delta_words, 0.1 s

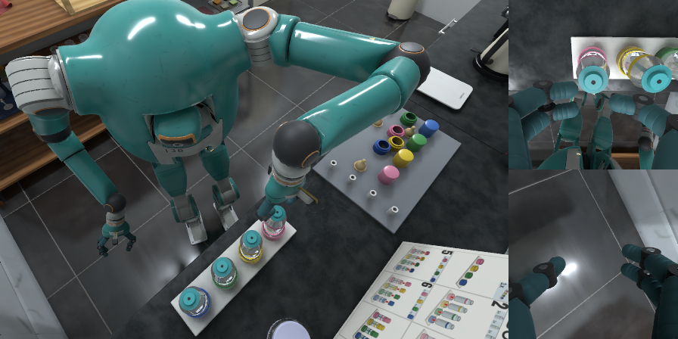R -505 1071 264, -20 86 -47, -91 -34 -25, 61, tips 0 -39 145, 12 39 146, -12 39 146. L 72 560 238, 0 100 -1, -74 -1 -67, 29, tips 0 24 129, 12 -22 131, -12 -22 130. Base. Camera 1536, 3 86 51, 100 -3 0

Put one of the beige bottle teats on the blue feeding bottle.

R close 1t500500500i500500500m500500500 L right 0 open 18t500511511i500487511m500487511
